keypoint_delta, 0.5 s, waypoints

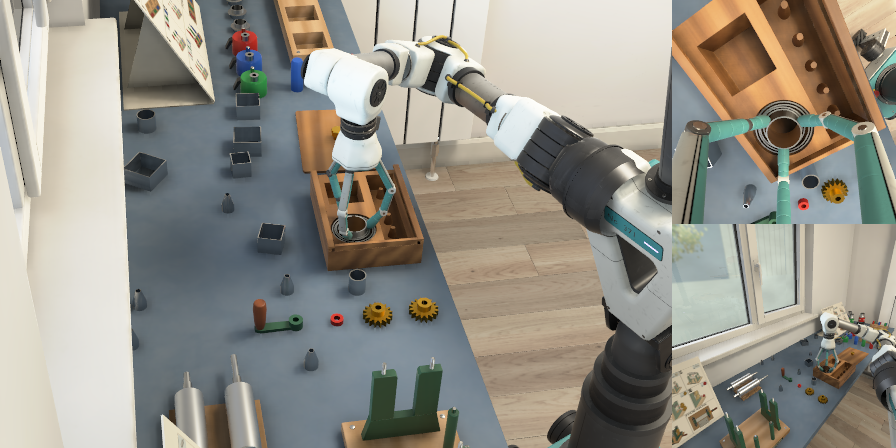R 71 1231 1458, 1 100 -1, 63 -2 -78, 41, tips 0 -26 198, 23 13 199, -24 13 199. Base. Camera 1287, 2 64 76, 100 -3 0

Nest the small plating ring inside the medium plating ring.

R500500500496500504504500495t500498500i503501500m497501500 B500500500
